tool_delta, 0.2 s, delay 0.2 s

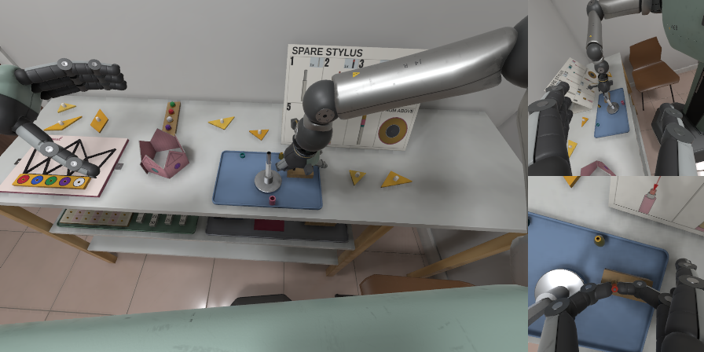R 96 566 420, -3 94 33, 96 -6 27, 3, tips 0 -13 128, 23 88 140, 0 8 130, -23 88 140. L -246 241 263, 93 36 3, -13 40 -91, 126, tips 0 76 145, 23 -74 147, 0 -74 147, -23 -74 147. Camera 603, 0 83 56, 100 0 0

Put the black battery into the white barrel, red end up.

R513503462500500500497t500504498i500497502m500494497r500497502 L500500500
